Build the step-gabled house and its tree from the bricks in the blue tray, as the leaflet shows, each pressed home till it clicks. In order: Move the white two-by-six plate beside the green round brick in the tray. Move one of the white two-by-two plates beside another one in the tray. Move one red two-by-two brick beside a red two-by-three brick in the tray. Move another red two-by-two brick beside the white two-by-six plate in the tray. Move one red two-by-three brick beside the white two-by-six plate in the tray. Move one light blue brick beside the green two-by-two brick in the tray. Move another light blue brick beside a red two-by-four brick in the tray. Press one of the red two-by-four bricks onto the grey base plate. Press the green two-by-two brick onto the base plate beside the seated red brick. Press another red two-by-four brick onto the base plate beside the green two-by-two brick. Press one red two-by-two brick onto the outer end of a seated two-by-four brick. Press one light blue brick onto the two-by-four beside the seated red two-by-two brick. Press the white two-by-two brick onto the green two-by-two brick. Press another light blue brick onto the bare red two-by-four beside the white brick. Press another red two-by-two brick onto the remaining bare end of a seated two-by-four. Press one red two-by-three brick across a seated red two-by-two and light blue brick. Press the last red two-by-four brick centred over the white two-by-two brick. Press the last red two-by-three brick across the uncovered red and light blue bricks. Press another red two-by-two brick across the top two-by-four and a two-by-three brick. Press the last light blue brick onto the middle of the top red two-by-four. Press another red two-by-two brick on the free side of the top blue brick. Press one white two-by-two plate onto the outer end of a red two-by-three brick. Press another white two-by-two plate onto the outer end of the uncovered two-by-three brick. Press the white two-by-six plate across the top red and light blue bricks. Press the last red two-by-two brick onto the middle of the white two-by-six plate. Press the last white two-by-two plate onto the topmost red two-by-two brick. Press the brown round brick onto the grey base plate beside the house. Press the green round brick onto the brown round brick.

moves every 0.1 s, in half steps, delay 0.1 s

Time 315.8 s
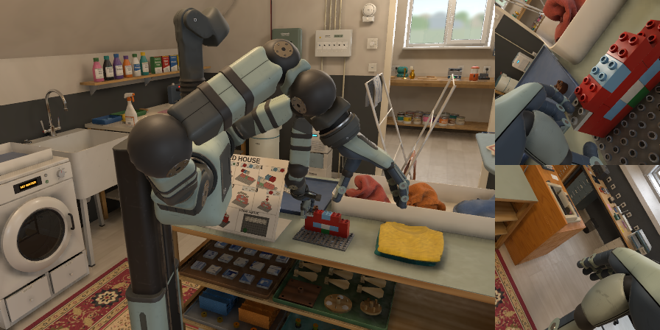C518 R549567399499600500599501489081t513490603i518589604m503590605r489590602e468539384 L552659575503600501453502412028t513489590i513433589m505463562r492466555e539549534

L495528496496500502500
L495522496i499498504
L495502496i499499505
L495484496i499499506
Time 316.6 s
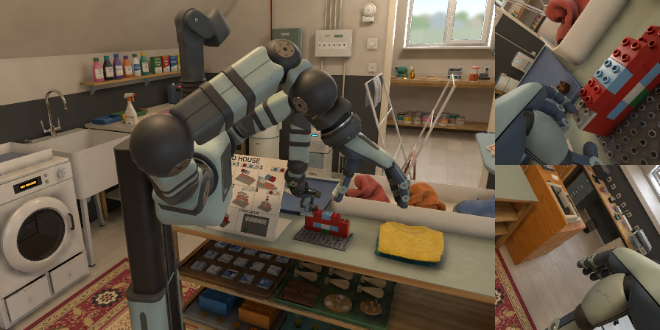C518 R549567399499600500599501489081t513490603i518589604m503590605r489590602e468539384 L551656574502600500452501412029t513489590i513432593m505463562r492466555e537544534

hold
hold
L499492502500502500500
L500480503500504500500
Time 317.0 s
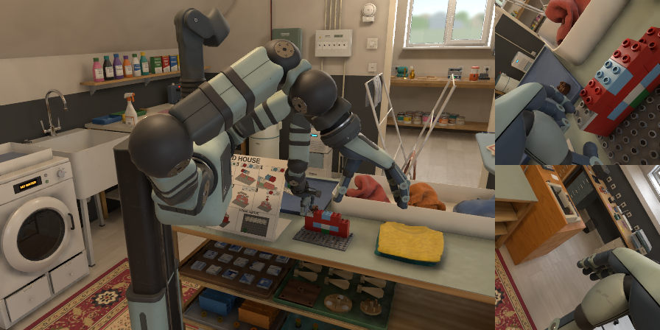C518 R549567399499600500599501489081t513490603i518589604m503590605r489590602e468539384 L552655574502600500452501412029t513489590i513432592m505463562r492466555e536543534

L511462513498510499500
L526452526498516499500
L547456548500522500500
L563468567499524502500
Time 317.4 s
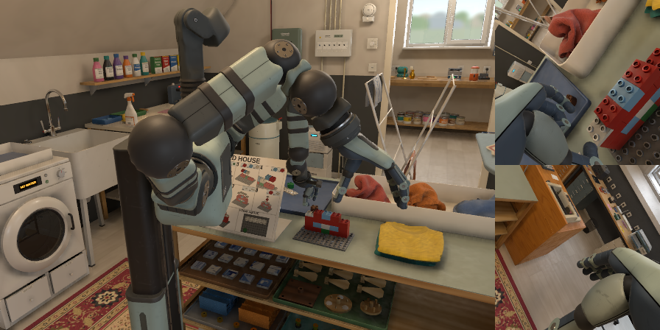C518 R549567399499600500599501489081t513490603i518589604m503590605r489590602e468539384 L558645579502600500443501418029t513489590i513432592m505463562r492466555e531533544

L565480581499526502500
L559490589500528500500
L543496598500528500500
L529498604500528500500
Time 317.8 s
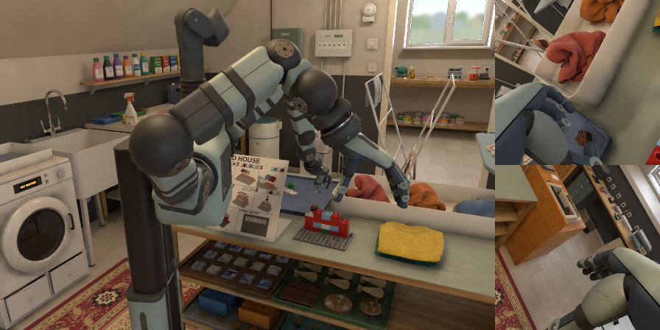C518 R549567399499600500599501489081t513490603i518589604m503590605r489590602e468539384 L571642601501600499426500433029t513489590i513432592m505463562r492466555e528531565

L507500606501528498500
L487502607501528498500
L468502603500528500500
L453502597500526500500
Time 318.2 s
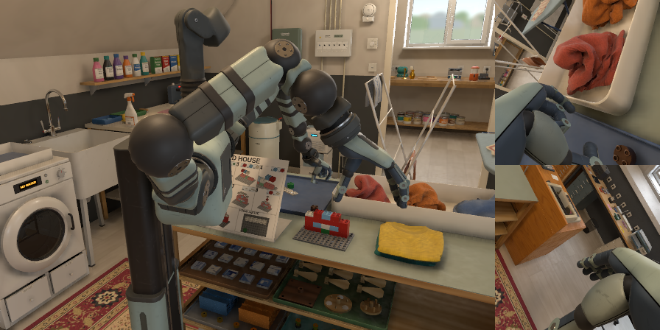C518 R549567400499600500599501489081t513490603i518589604m503590605r489590602e468539384 L568642624500600499414500449029t513489590i513432592m505463562r492466555e521535586

L440504587500526500500
L430506580500528500500
L422508574501528498500
L417512571501526498500
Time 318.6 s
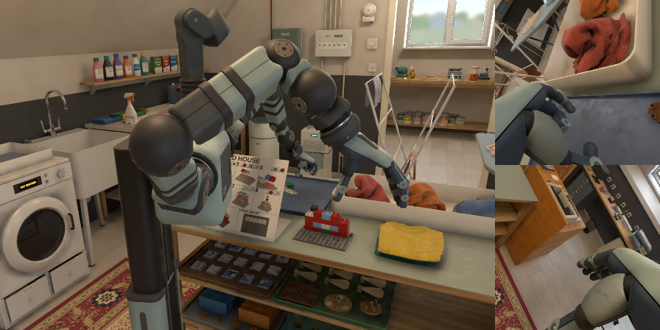C518 R549567400499600500599501489081t513490603i518589604m503590605r489590602e468539384 L553643641500600499406500467029t513489590i513432592m505463562r492466555e511539601

L413518566500526500500
L412522560500528500500
L413532556500528500500
L417540551500526500500
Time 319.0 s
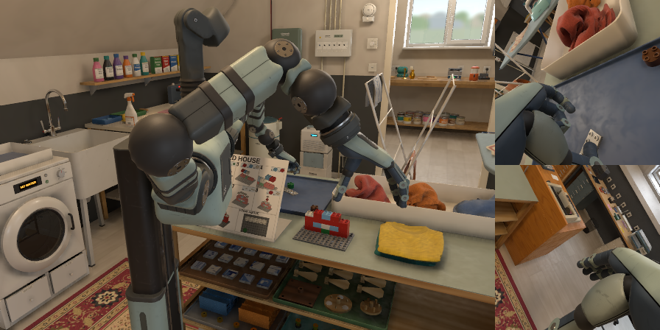C518 R549567400499600500599501489081t513490603i518589604m503590605r489590602e468539384 L536648653500600499401500485029t513489590i513432592m505463562r492466555e501549613

L422552543500524500500
L434562534500522500500e470580538
L455562522500520500500
L472556512502516501500
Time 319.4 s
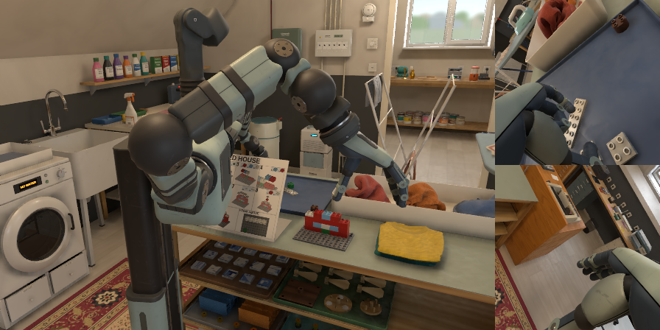C518 R549567400499600500599501489081t513490603i518589604m503590605r489590602e468539384 L523660660499600499400499502029t513489590i513432592m505463562r492466555e493566621

L488544503501512498500
L493530500501506498500
L497516500
hold
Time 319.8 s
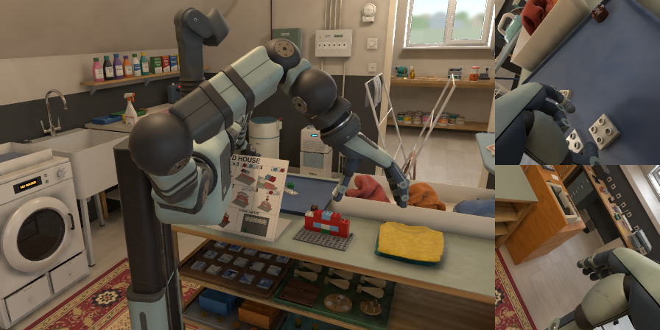C518 R549567400499600500599501489081t513490603i518589604m503590605r489590602e468539384 L521667661500600500400500507029t513489590i513432592m505463562r492466555e489573623

L500500497500500500500
L500500497
hold
hold
L497500498
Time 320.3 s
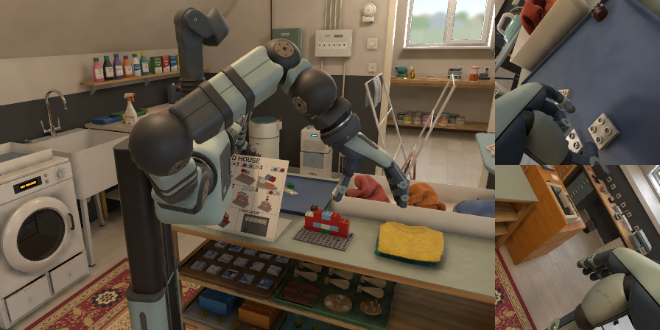C518 R549567400499600500599501489081t513490603i518589604m503590605r489590602e468539384 L521667661500600500400500508029t513489590i513432592m505463562r492466555e489573623

L498500496
hold
hold
hold
L497508498500502500500
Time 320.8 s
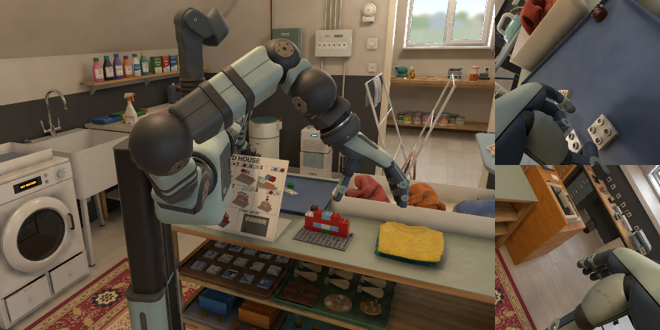C518 R549567400499600500599501489081t513490603i518589604m503590605r489590602e468539384 L521667661500600500400500507029t513489590i513432592m505463562r492466555e490572623

L496516495
L496526495
L497532498
L497532498
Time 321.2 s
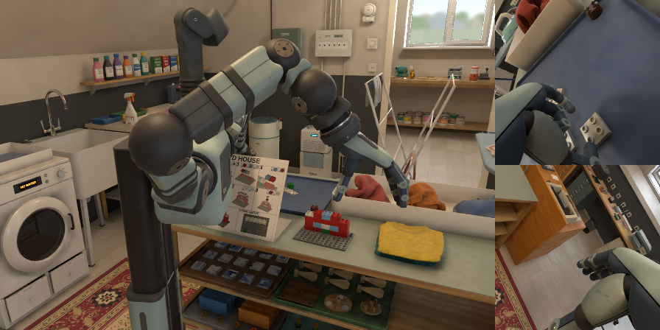C518 R549567400499600500599501489081t513490603i518589604m503590605r489590602e468539384 L521672660500600500400500508029t513489590i513432592m505463562r492466555e488576624

L498526499
L498518499
L498512499
hold
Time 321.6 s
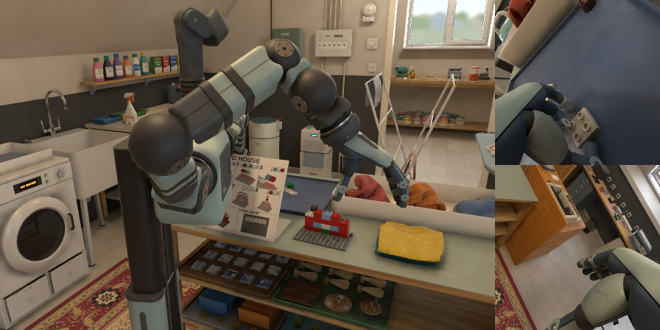C518 R549567400499600500599501489081t513490603i518589604m503590605r489590602e468539384 L521676660500600500400500508029t513489590i513433591m505463562r492466555e486579624

L497504498500502500500
hold
L498504499500500500500
Lt500498500i500501500
Lt500495500i500505501
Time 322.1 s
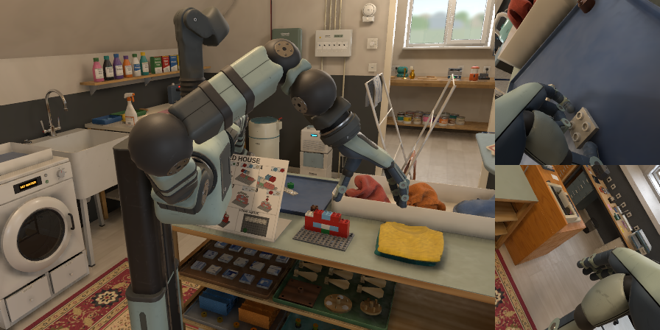C518 R549567400499600500599501489081t513490603i518589604m503590605r489590602e468539384 L521676660500600500400500509028t513488590i513433591m505463562r492466555e486579624

hold
Lt501496500
Li501505500
Lt501498500i501505500
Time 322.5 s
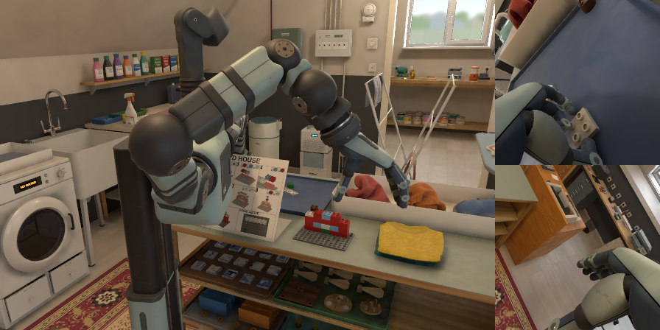C518 R549567400499600500599501489081t513490603i518589604m503590605r489590602e468539384 L521676660500600500400500509020t514484590i514438591m505463562r492466555e486579624

Li500505500
Lt500498500i500505500
Lt500501500i500500501
Lt499499499i500502499m500500499r500500499
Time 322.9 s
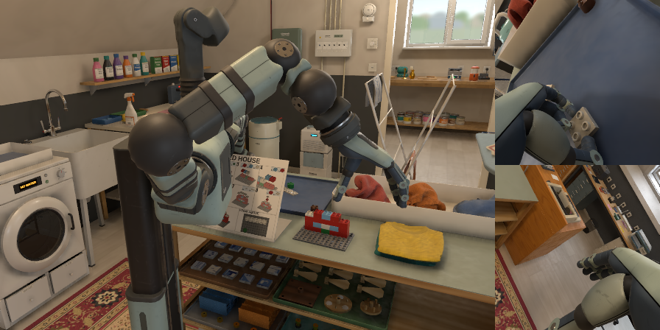C518 R549567400499600500599501489081t513490603i518589604m503590605r489590602e468539384 L521676660500600500400500509018t514483591i514441591m505463562r492466555e486579624

Lt500497499i501503499m500500497r500500497
hold
Lt500496500i500504500m500500497
Lm500500497r500500498
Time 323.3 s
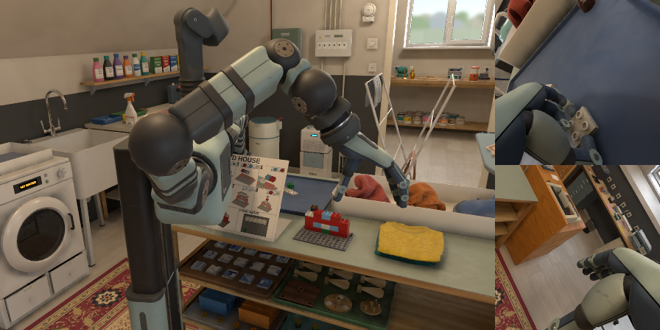C518 R549567400499600500599501489081t513490603i518589604m503590605r489590602e468539384 L521676660500600500400500509017t514482590i514442591m505463559r492466553e486579624

Lt500497499r500500498
Lm500500497r500500498
L498498499
L498494499m500500498r500500498
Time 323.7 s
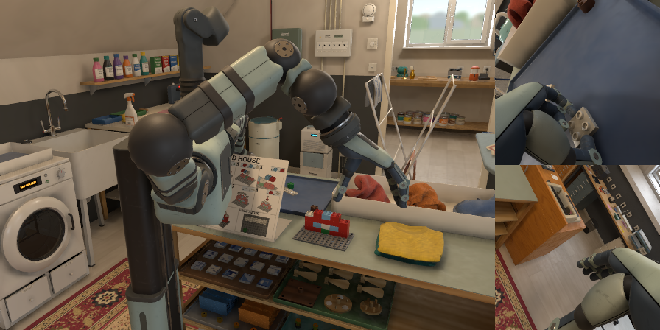C518 R549567400499600500599501489081t513490603i518589604m503590605r489590602e468539384 L521675660500600500400500509016t514481591i514441592m505463556r492466551e486579624

L500488500
L500482500
L498476499
L498470499500496500500i501505498m500499499r500499499
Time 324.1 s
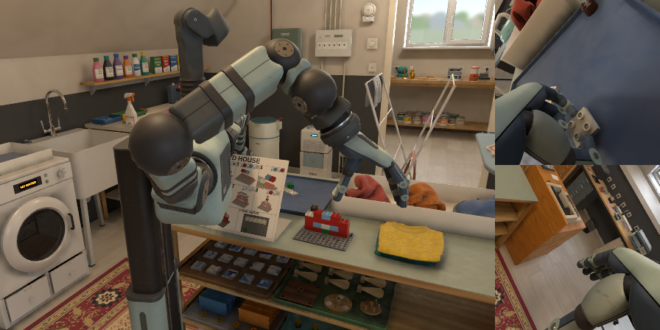C518 R549567400499600500599501489081t513490603i518589604m503590605r489590602e468539384 L521672660500600500400500509016t514481591i514441592m505463555r492466549e488576624

L507452497500490500500
L521434495500484500500
L543424489500478500500
L564422480500474500500
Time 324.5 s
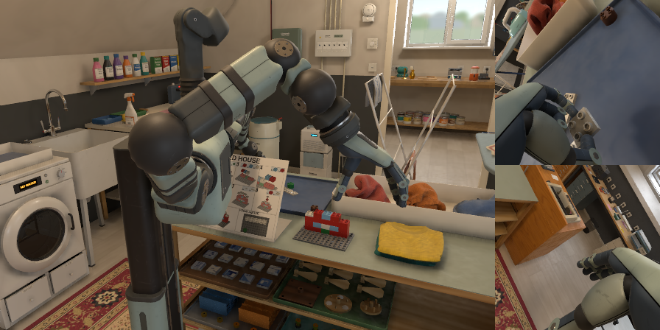C518 R549567400499600500599501489081t513490603i518589604m503590605r489590602e468539384 L526659659500600500400500498017t514481591i514441592m505462554r492465548e496563620

L576432466500472500500e548410451
L583446454500472500500
L584460442500474500500
L581468432500474500500
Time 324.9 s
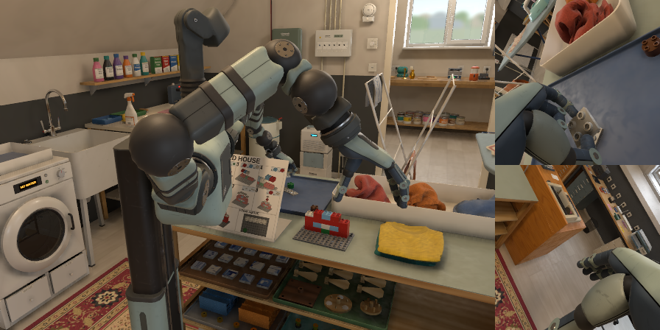C518 R549567400499600500599501489081t513490603i518589604m503590605r489590602e468539384 L546645648500600499403500475017t514481591i514442591m505462554r492465548e506547609

L576476422500474500500
L569482414500474500500
L564486408500472500500
L556490405500472500500
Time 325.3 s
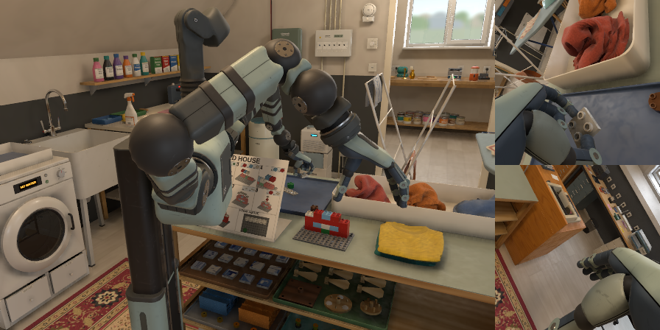C518 R549567400499600500599501489081t513490603i518589604m503590605r489590602e468539384 L559642632500600499409500458017t514481591i514442591m505462554r492465548e517537593

L551494401500474500500
L547498401500474500500
L545498399500472500500
L542500397500472500500
